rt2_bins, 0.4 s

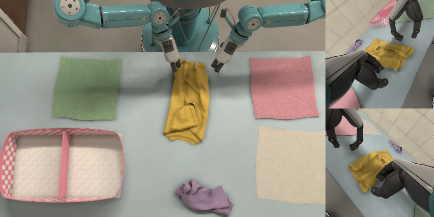R 400 -54 852, -8 12 -99, 96 26 -4, 31, tips 15 24 124, 21 70 125, 4 70 125. L 400 111 852, -9 -11 -99, -91 42 4, 29, tips 15 -24 124, 21 -69 125, 4 -69 125. Base. Camera 881 -91 2042, -23 -1 -97, -1 100 0

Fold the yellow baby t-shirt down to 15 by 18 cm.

0 126 136 121 134 119 127 174 128 128 128 128 128 128 128 128 128 129 96 121 122 121 141 176 128 128 128 128 128 128 128 128 128 128 128 128
